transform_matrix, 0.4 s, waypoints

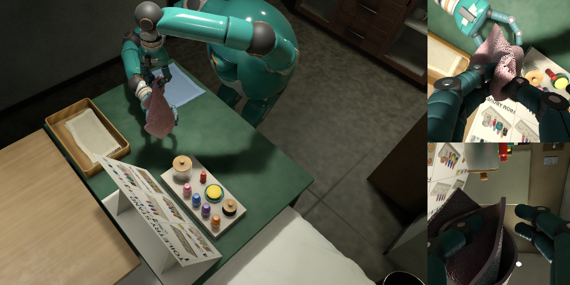R 531 104 149, 15 99 -1, -99 15 0, 36, tips 0 -27 145, 12 26 147, -12 26 146. L 539 79 332, 1 0 -100, -48 88 -1, 0, tips 0 9 146, 12 -5 146, -12 -5 148. Base. Camera 942 719 1057, -43 -40 -81, -73 68 5
right matrix: -0.004 -0.989 0.147 0.531 -0.008 0.147 0.989 0.104 -1.000 0.003 -0.009 0.149; gripper: 0.036; thumb: 0.000 -0.027 0.145; index: 0.012 0.026 0.147; middle: -0.012 0.026 0.146
left matrix: -0.878 -0.479 0.006 0.539 -0.479 0.878 -0.004 0.079 -0.003 -0.006 -1.000 0.332; gripper: 0.000; thumb: 0.000 0.009 0.146; index: 0.012 -0.005 0.146; middle: -0.012 -0.005 0.148
base: 0.000 0.000 0.000

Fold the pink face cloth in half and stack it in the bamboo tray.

right gripper: 0.023; thumb: 0.000 -0.020 0.145; index: 0.012 0.017 0.147; middle: -0.012 0.020 0.146
left matrix: -0.878 -0.480 0.006 0.539 -0.480 0.878 -0.004 0.079 -0.003 -0.006 -1.000 0.332; thumb: 0.000 -0.014 0.133; index: 0.012 0.012 0.138; middle: -0.012 0.016 0.137
